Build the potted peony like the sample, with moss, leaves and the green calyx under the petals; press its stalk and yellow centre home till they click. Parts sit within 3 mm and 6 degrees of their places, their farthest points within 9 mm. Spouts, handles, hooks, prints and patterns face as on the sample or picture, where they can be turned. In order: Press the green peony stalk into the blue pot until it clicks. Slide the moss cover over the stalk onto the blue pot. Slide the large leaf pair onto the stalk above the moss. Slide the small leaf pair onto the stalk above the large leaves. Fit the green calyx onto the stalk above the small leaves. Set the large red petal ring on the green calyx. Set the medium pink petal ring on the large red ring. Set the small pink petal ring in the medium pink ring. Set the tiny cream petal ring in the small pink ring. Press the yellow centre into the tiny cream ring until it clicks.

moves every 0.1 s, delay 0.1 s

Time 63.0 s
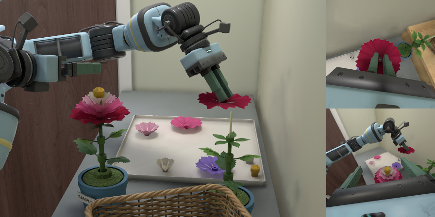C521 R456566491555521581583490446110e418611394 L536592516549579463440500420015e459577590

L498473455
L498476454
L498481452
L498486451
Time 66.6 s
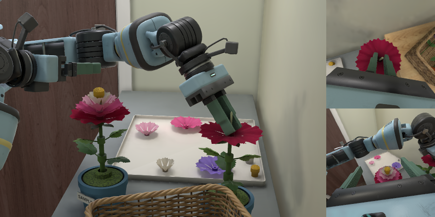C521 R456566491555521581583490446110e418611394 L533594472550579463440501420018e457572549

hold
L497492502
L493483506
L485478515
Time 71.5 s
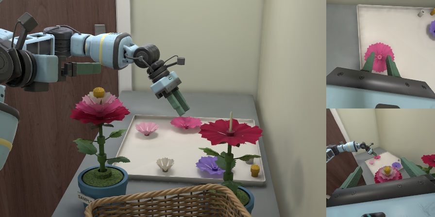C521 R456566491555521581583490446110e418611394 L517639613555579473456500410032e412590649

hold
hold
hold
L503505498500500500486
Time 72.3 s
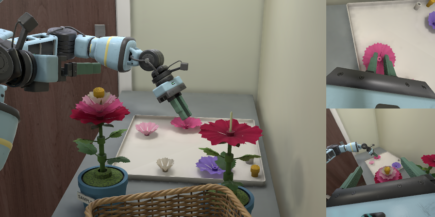C521 R456566491555521581583490446110e418611394 L519645612552579467448499415018e415591648

L501514500
L500507500
hold
hold
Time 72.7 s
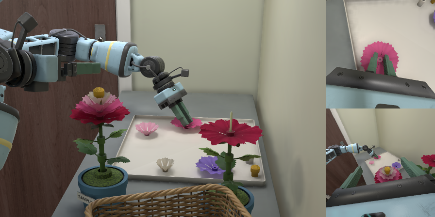C521 R455566491555521581583490446110e418611394 L520649611553578467448500415018e416592647

L499504500500500501497
hold
hold
L499503500500500501496
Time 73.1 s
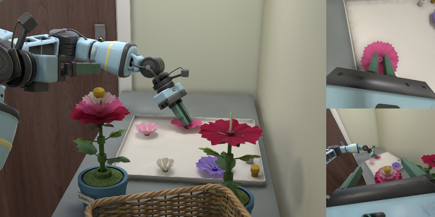C521 R455566491555521581583490446110e418611394 L520649611553578467448500415015e416592647

hold
L499503500501501501496
hold
L499503500500500501500
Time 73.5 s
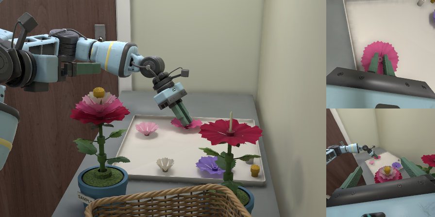C521 R455566491555521581583490446110e418611394 L520649611552579468447500415014e416592647

hold
hold
L499495500
L500485498
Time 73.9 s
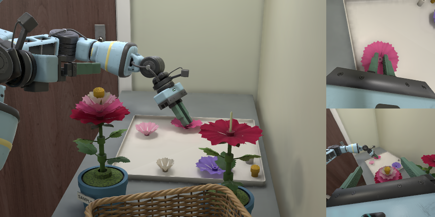C521 R455566491555521581583490446110e418611394 L519649611552579467448500415014e416592647

L502471492
L502463484
L502462473
L504464463500501500500
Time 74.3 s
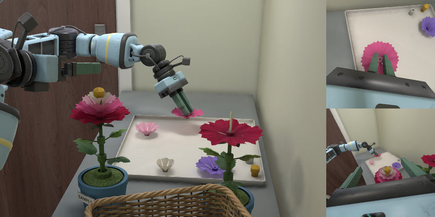C521 R455566491555521581583490446110e418611394 L520636607552579468448500415014e417590647

L505468457
L505472455500501500500
L505475454e523492485
L505476453500501500500e524491483
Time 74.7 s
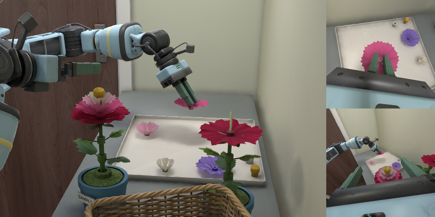C521 R456566491555521581583490446110e418611394 L522623588552579467447500415014e424588643

L505475452e525492481
L505477453500501500500e525492479
L505476453500502499500e525490477
L505476453e524488475
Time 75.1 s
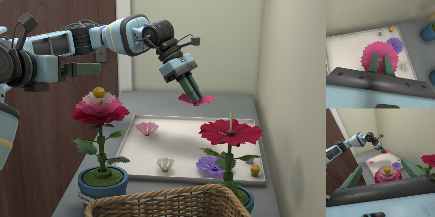C521 R456566491555521581583490446110e418611394 L524612568551579467445500416014e434584635

L505477453500501500500
L505475452
L505477453500501500500
L505476453
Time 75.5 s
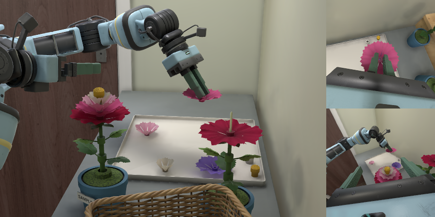C521 R456566491555521581583490446110e417611394 L526602547551579466444501417014e445579622

L505476453500501500500
L505476453
L505476453499501500500e514481460
L505477453
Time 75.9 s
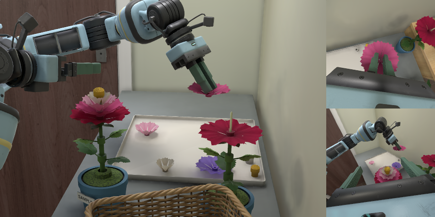C521 R456566491555521581583490446110e418611394 L528591527550579466443501418014e454573606

L505477453500501499500
L505478451500501499500
L505481450500501499500
L505483450500501500500
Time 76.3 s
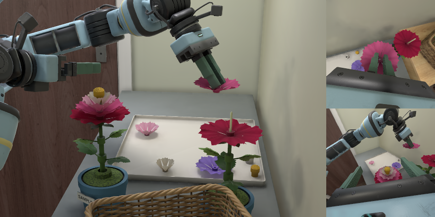C521 R456566491555521581583490446110e418611394 L530582506550579465442501419014e458565586

L506486450500501500500
L505490449
L505495455
L505499460
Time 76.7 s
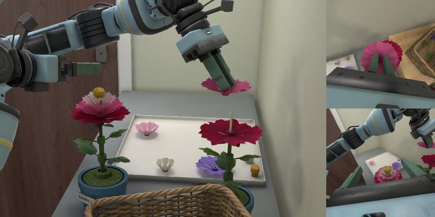C521 R456566491555521581583490446110e418611394 L532576484549579464441500420014e457561561

L504505471500500499500
L503508480
L503507491
hold
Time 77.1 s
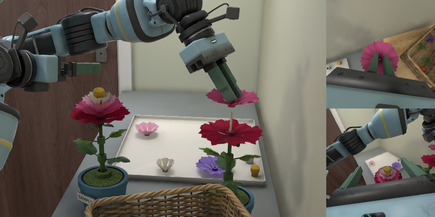C521 R456566491555521581583490446110e418611394 L533578472550579464440501420014e452560541

L500501500
hold
hold
L501502501
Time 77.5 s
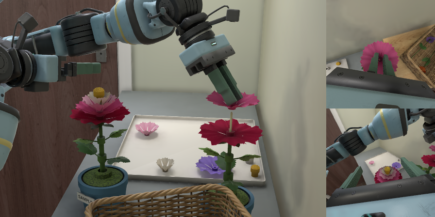C521 R455566491555521581583490446110e418611394 L533579472550579464440501420014e451561540

L501504501
L500505500
L499505500
L500506500
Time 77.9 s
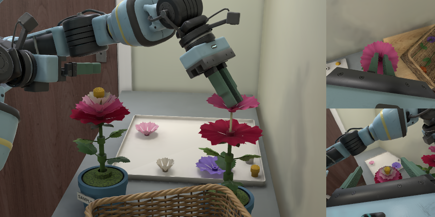C521 R456566491555521581583490446110e418611394 L533580472550579464441501420014e452562542

L500506500
L500506500
L500505500
L500506500
